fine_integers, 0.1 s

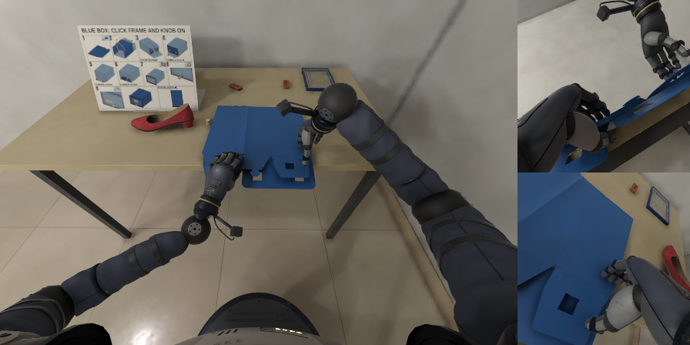R 552 -135 49, -15 6 -99, 99 -7 -16, 75, tips 15 2 125, 21 92 126, 4 92 125, -12 93 122, -28 94 107. L 528 63 16, 86 -36 -36, -34 14 -93, 25, tips 16 -27 125, 21 -66 126, 4 -66 125, -12 -67 122, -27 -69 109. Base. Head 0 50. Camera 127 0 459, 64 0 -76, 0 -100 0
55228,-13525,4863,-21941,-20377,1094,7547,1487,182,12483,2109,9247,12576,402,9212,12541,-1245,9265,12170,-2798,9388,10731,52848,6266,1589,-12114,18086,-12407,2457,1556,-2652,12479,2094,-6617,12559,414,-6602,12513,-1238,-6723,12165,-2746,-6889,10921,0,0,0,21,8710

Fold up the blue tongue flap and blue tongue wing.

55243,-13509,4851,-21941,-20379,1098,7570,1496,168,12481,2105,9266,12574,406,9231,12542,-1242,9283,12169,-2790,9394,10728,52597,6281,1357,-11120,17802,-12209,1394,1456,-3252,12479,2094,-6017,12559,414,-6102,12513,-1238,-6223,12165,-2746,-6389,10921,-8,0,-2,47,8712
